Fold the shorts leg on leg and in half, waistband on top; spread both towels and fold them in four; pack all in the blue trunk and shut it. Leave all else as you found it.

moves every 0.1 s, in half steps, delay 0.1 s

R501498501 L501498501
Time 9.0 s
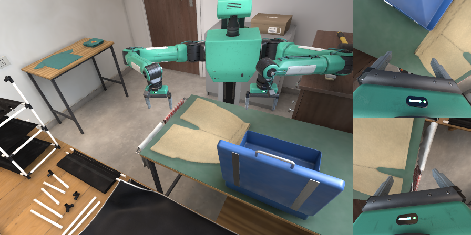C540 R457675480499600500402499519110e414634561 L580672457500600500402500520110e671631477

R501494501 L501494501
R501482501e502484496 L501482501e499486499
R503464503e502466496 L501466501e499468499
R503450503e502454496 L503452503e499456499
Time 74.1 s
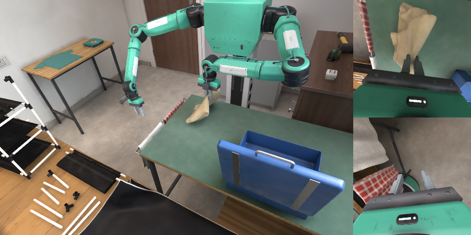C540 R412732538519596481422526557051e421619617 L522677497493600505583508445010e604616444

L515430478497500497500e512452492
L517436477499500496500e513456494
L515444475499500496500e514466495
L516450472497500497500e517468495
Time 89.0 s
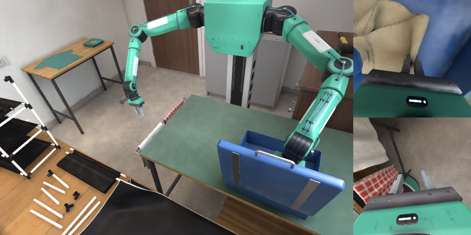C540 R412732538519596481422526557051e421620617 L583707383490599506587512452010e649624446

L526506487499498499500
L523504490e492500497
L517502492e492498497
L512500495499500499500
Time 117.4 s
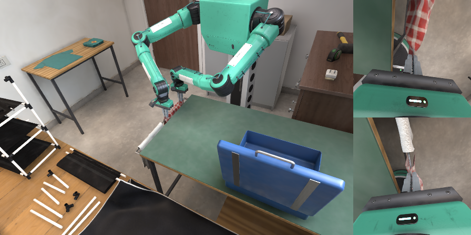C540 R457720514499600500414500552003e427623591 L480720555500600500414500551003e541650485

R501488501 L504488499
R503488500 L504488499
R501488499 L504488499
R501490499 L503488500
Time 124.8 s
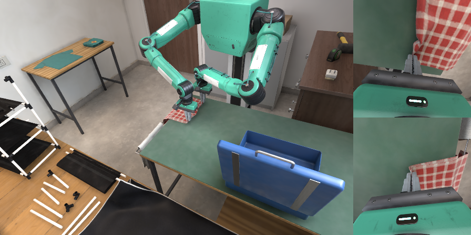C540 R493711491500600500414500552003e443623562 L517710534499600500415500552002e569645457

R516500494 L513500494
R519500491 L516500494501500499500
R518502490 L516502494
R518502490 L516502494
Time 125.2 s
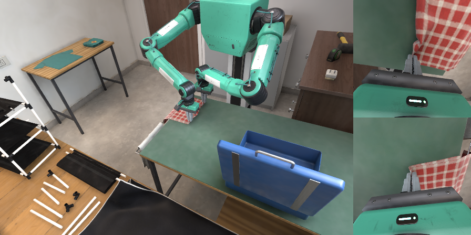C540 R496711490500600500414500552003e445624560 L520710532500600500415500552002e571645456

R519500491497500500500 L516500494
R519500491 L516500494
R515500492 L513502494
R512500495 L510502496
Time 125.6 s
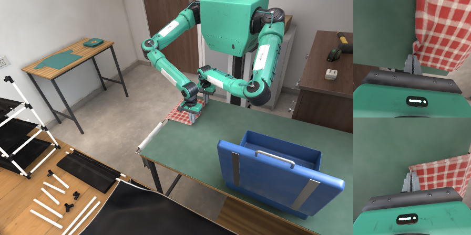C540 R499712487500600499414500552003e447624558 L523711531500600501415500552002e575645454

R507500499 L507500499
hold
hold
hold
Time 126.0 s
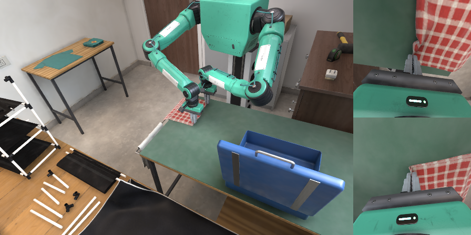C540 R501712487500600499414500552003e448625557 L524711530500600501415499552002e576645454

hold
hold
hold
hold
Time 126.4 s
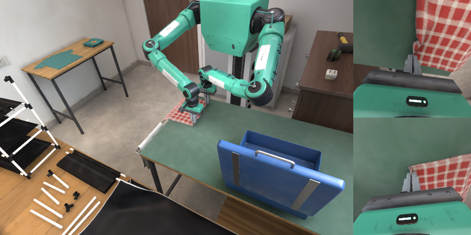C540 R501712487500600499414500552003e448625557 L524711530500600501415499552002e576645454

hold
hold
hold
R503498500 L504500499499500499510
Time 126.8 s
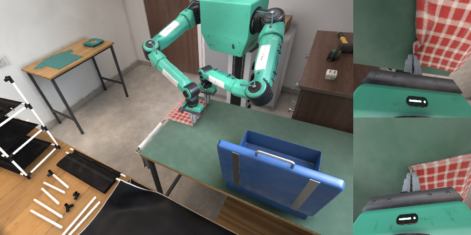C540 R501712487500600499414500552003e448625557 L524711530500600501415499552002e576645454

R506498497500500500507 L506500497499500499507
R509498498 L506500497
R509498498500500500511 L507498499500500500509
R507496499 L507496499
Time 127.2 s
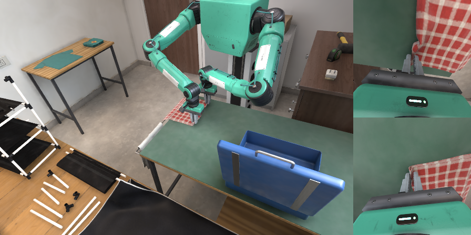C540 R502712486500600500414500552010e449625556 L525711529500600500415500552009e576645453

R504494499501500501508 L504494499499500501517
R503492500 L501494499
R501490501500500500504 L501492501499500499504
R498484504 L498484504
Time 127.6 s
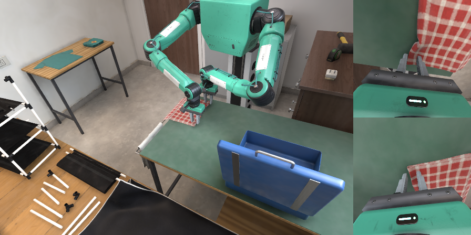C540 R502711485500600500415499552026e450625555 L526710529500600500415500552026e577644453

R494474505500500500503 L494476505500500500503e486484496
R488466508 L490468509
R484462512500500500503 L485464513500500500503
R481468515 L481470515
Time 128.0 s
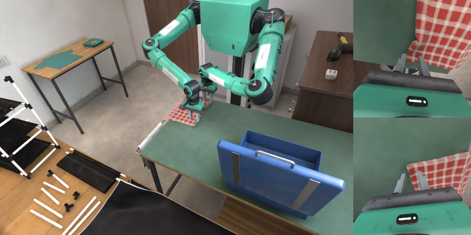C540 R501706486500600500415500552033e448622556 L524706530500600500415500552033e575642453

R478476515 L478478515
R469486520 L472486520
R463492525 L466492525
R453494532 L457496530
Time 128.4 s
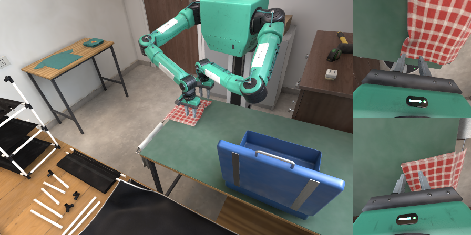C540 R496701489500600500414500552036e443618560 L520701533501600500415501552036e569641455

R446496536 L449496536
R439496539 L441496540e444500537
R436496542 L438498542e441498540
R433496542 L437498541e444500543
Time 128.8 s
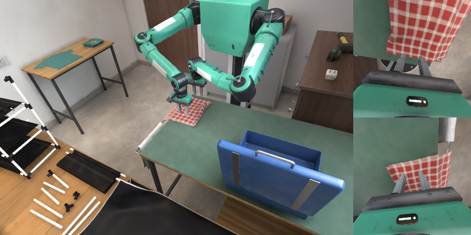C540 R485701496500600500415500552036e436617570 L509700540501600500415501552036e558642462

R436498542 L440498541e450502543
R440496538 L444498537
R447498534 L450498534
R456502529 L458500528
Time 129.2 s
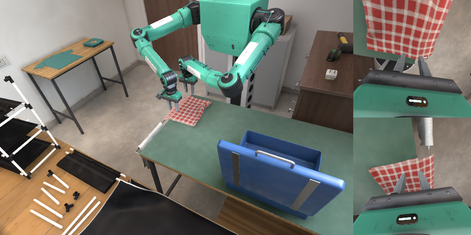C540 R471700505500600500415500552036e429614582 L496700549501600499415501552036e547642471

R463506525 L465506524
R469514523 L471516521
R474522519 L472524520
R475528517 L477528516
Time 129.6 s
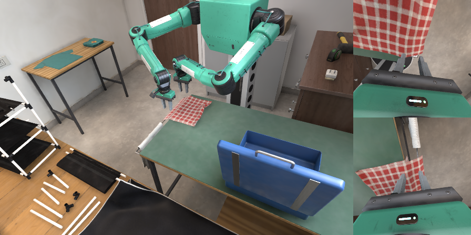C540 R462702511500600500414500552036e426614590 L487702554501600500415501552036e541643479

R480528513 L482528513
R488522508 L488522511
R494514505 L494514505e494500508
R498506504 L499506501
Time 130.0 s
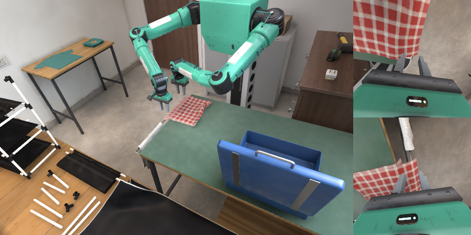C540 R457708514500600500414500552036e426617593 L483708558501600500415501552036e539646484

hold
hold
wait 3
R504498499
hold
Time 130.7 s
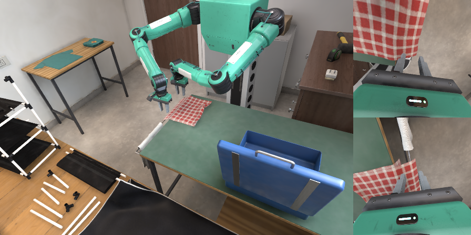C540 R457709514500600500415500552036e425617593 L482709558501600500415501552036e538645484

hold
hold
R499498501499500499500 L500498503499500499500
R497498503496500496500 L498498504496500496500
R494500503495500491500 L497502506495500491500
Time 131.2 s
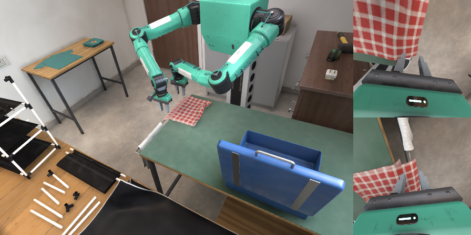C540 R457709514500600500415500552036e425617594 L482709558501600499415501552036e538645485

R493502504493500490497 L496504504493498490497
R493506504492500488500 L497506506492500488500
R499510501492500485500 L500508503491500487500
R500514500492500485500 L501512504492500485500
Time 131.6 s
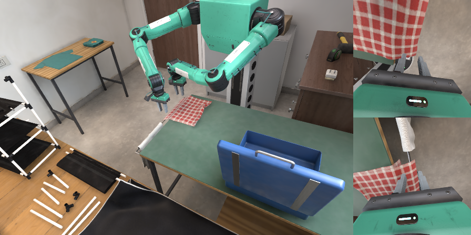C540 R455710515508600495415509552033e424619599 L481710559509599494415510551033e534645490

R500516500491500487500 L503514500492500485500
R501518499491500487500 L503516500492500488500
R504520499491500487497e502518514 L504518499492500488497
R504522499491500487500e502518511 L507520499492500488500
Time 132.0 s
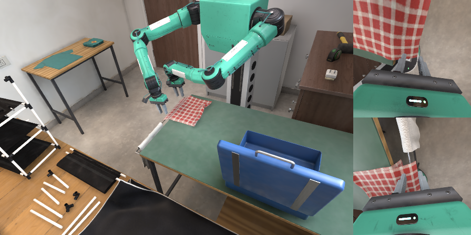C540 R455714515519598489416522550033e424623603 L480714559519597488416522550033e531645496

R504524499492500488500 L507522499493500490500
R507528496 L509528498496500493500
R512532495 L512532495
R513530494 L513528494
